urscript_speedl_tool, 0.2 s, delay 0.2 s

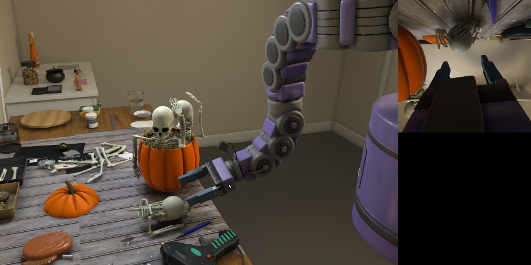R -27 539 878, -92 32 -23, 29 17 -94, 76. Base. Camera 638, 0 39 92, 100 -1 0

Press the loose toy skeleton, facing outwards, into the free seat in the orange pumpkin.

speedl(in_tool([0.059, -0.005, 0.091, 0.00, -0.03, 0.01]), a=5)
rq_move(49)
set_base([0.000, 0.000, 0.00])
